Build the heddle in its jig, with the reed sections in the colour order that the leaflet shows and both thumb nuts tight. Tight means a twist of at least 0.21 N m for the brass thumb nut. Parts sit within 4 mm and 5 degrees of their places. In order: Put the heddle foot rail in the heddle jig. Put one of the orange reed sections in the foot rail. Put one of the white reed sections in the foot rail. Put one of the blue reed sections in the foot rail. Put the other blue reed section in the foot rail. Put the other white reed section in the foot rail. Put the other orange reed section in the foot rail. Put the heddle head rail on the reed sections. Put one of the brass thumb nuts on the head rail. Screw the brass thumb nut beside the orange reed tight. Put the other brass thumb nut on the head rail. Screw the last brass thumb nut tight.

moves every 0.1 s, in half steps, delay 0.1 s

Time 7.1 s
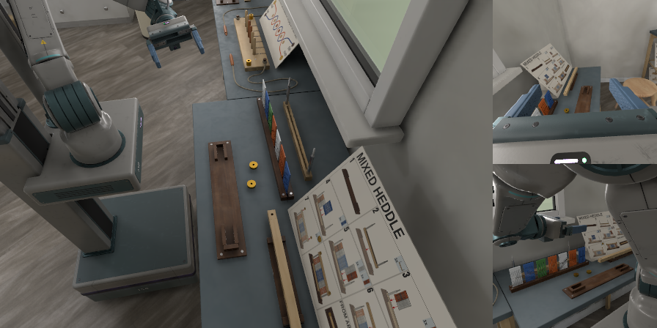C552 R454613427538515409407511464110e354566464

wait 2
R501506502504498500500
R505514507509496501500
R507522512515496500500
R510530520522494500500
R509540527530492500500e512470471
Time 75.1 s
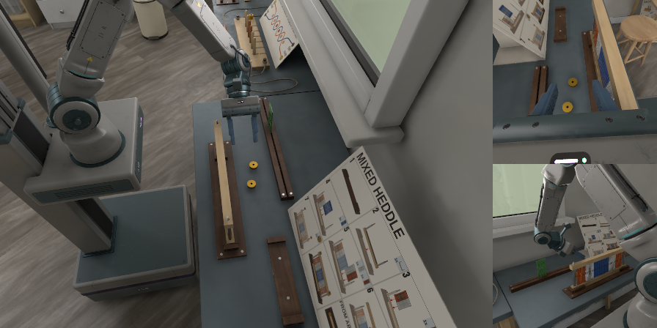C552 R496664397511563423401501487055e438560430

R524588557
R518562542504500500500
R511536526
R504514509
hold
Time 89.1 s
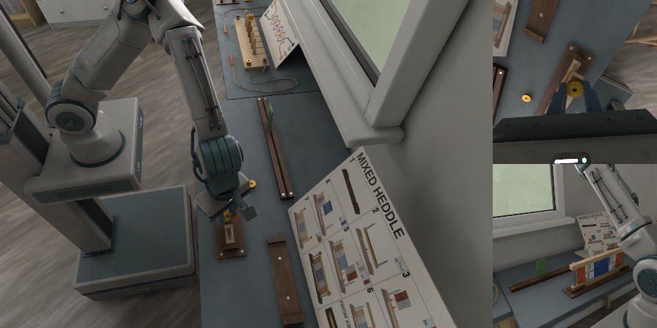C552 R486661334501600501425501434025e451566406

hold
hold
hold
hold
hold
hold
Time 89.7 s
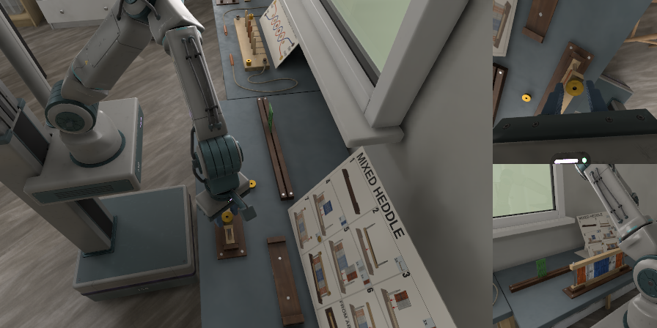C552 R486661334501600501425501434036e451566406

R500502500500468500500
R500502500500422500500
R499500498500390500500
R500500500502380499500
R500500500502378499500
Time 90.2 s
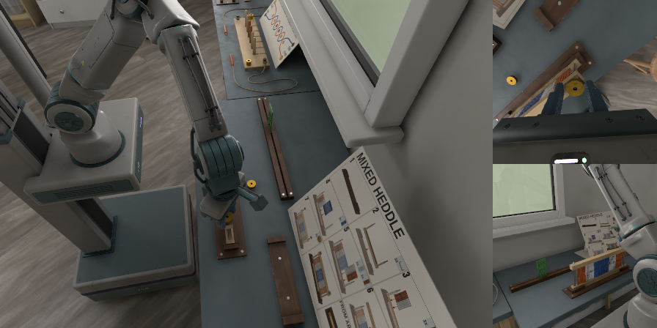C552 R486661334500600500463500407036e448563403

R500500500502378499500e475480471
R500500500502378499500
R501500502502378499500
R500498500502378499500
R500500500502380499500
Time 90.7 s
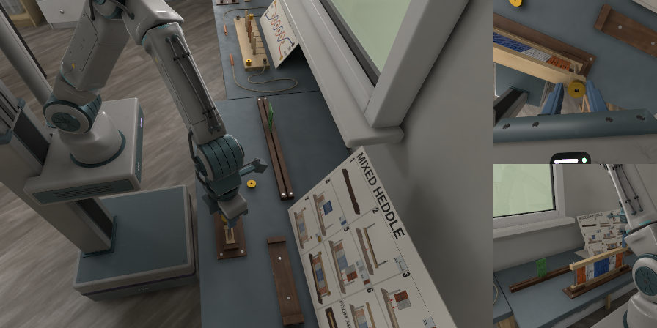C552 R486661334500600501566500425036e441558394

R500500500502380499500
R500500500502378499500
R500500500502378499500
R500500500502380499500
R500500500502380499500
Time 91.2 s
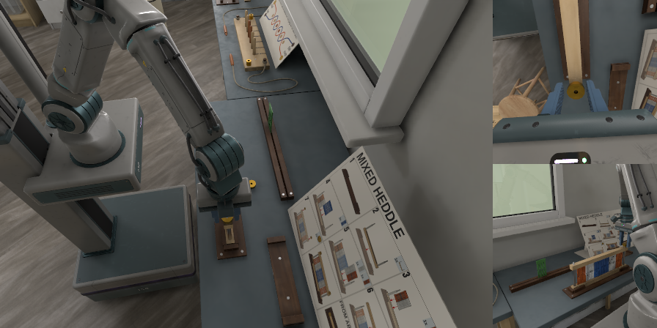C552 R486661334500600501597500525036e435554386

R500500500502378499500
R500500500501378497500
R500500500501378497500
R500500500502378499500
R501500502500380500500
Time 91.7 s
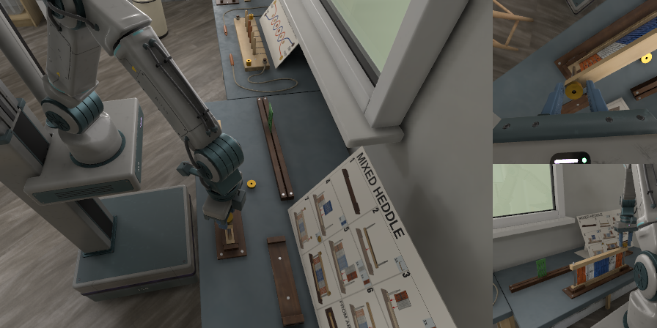C552 R486661334501600501522499598036e429552379

R501500502500380500500
R500500500502378499500
R499500498502378499500
R500500500502380499500
R501500502501400497500
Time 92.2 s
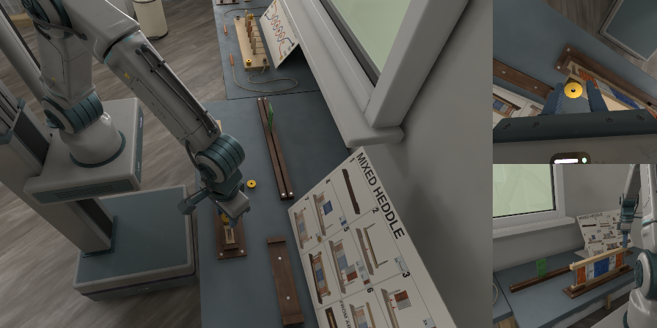C552 R486661334500600501423500564036e425552373

R500500500501434497464
R500500500500468500500
R501500502500488500500
hold
hold
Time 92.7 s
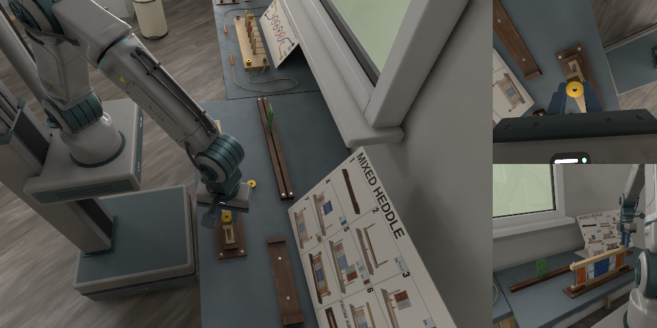C552 R486661334501600501401501516025e423552369

R498500501500532500500
R498500501499580503500
R498500501499614503500
R498500501499624503500
R498500501501624502500
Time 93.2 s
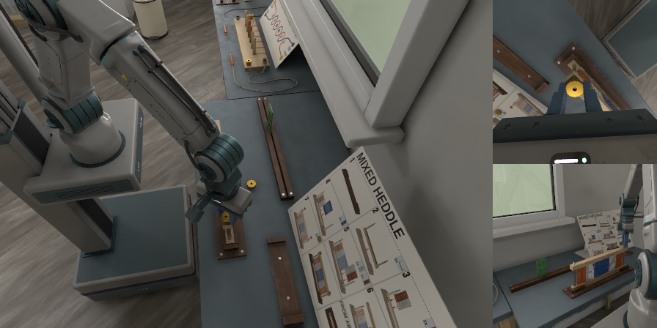C552 R486661334501600500420501559025e425552372

R498500501501624502500
R499500503499624503500
R499500503499624503500
R499500503499626503500
R500500504499626503500
